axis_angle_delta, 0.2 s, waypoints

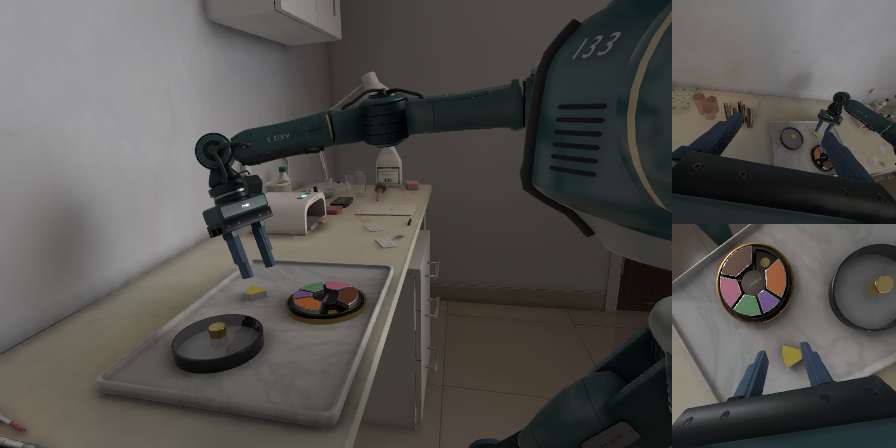R 570 -124 71, -31 9 -95, 34 94 -2, 45. L 381 234 423, 83 -29 -47, -29 -95 8, 110. Base. Camera 242 510 332, 26 -93 -27, -96 -26 -6

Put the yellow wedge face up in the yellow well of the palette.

right position: 1.4 0.3 -1.5; rotation: -0.33 -0.67 -0.67 1.5
left position: 0.0 0.0 0.0; rotation: -0.46 -0.11 -0.88 0.1
base: 0.0 0.0 0.0
